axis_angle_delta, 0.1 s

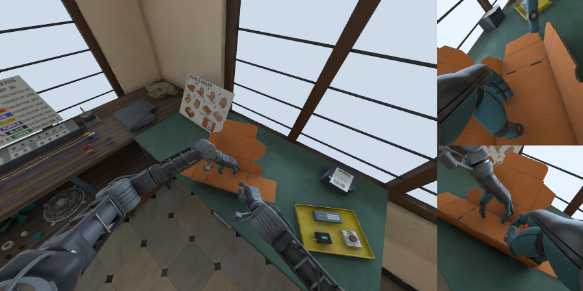R 474 51 93, 0 30 -95, 96 25 8, 0, tips 33 78 95, 28 112 120, 6 40 64, -10 38 59. L 604 173 29, 1 1 -100, -49 87 0, 52, tips 15 -14 125, 21 -81 126, 4 -81 125, -12 -82 122. Base. Camera 229 35 725, 58 29 -76, 45 -89 0

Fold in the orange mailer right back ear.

right position: 2.1 -2.0 0.4; rotation: 0.68 0.67 -0.28 10.3; thumb: 0.0 0.0 0.1; index: 0.0 -0.1 0.0; middle: 0.0 0.0 0.0; ring: 0.0 0.0 0.0
left position: -0.5 0.8 0.5; rotation: 0.40 -0.87 0.28 1.6; gripper: 6.2; thumb: 0.0 0.5 0.0; index: 0.0 -0.4 0.0; middle: 0.0 -0.4 0.0; ring: 0.0 -0.3 0.0
base: 0.0 0.0 0.0
